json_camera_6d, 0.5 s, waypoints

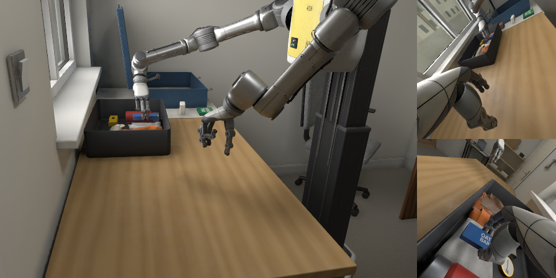R -295 -111 1581, -4 94 34, 20 34 -92, 36, tips 14 23 134, 26 75 135, 7 76 135, -11 47 60. L 27 22 1051, -5 93 36, 74 27 -61, 69, tips 12 -8 134, 26 -93 135, 7 -94 136, -11 -44 71. Base. Camera 551, 5 -93 -36
{"right": {"position": [-0.295, -0.111, 1.581], "rotation": [0.979, -0.033, 0.203, 0.201, 0.344, -0.917], "gripper": 0.036, "thumb": [0.014, 0.023, 0.134], "index": [0.026, 0.075, 0.135], "middle": [0.007, 0.076, 0.135], "ring": [-0.011, 0.047, 0.060]}, "left": {"position": [0.027, 0.022, 1.051], "rotation": [0.670, -0.234, 0.705, 0.741, 0.274, -0.613], "gripper": 0.069, "thumb": [0.012, -0.008, 0.134], "index": [0.026, -0.093, 0.135], "middle": [0.007, -0.094, 0.136], "ring": [-0.011, -0.044, 0.071]}, "base": [0.000, 0.000, 0.000]}

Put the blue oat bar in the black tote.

{"right": {"position": [-0.296, -0.106, 1.583], "rotation": [0.979, -0.029, 0.204, 0.201, 0.347, -0.916], "gripper": 0.021, "thumb": [0.014, 0.031, 0.133], "index": [0.025, 0.072, 0.134], "middle": [0.007, 0.071, 0.134], "ring": [-0.011, 0.047, 0.060]}, "left": {"position": [0.027, 0.022, 1.051], "rotation": [0.670, -0.235, 0.704, 0.741, 0.275, -0.613], "gripper": 0.069, "thumb": [0.012, -0.009, 0.134], "index": [0.026, -0.093, 0.135], "middle": [0.007, -0.094, 0.136], "ring": [-0.011, -0.044, 0.072]}, "base": [0.000, 0.000, 0.000]}
